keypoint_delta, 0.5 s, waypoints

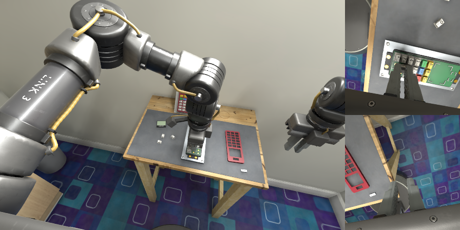R 379 430 259, 0 100 0, 96 0 -29, 18. L 79 491 306, 0 100 0, 22 0 98, 8. Base. Camera 540, 0 73 68, 100 0 0

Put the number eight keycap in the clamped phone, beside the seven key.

R499500500 L502509499500501495502501504 B501500500
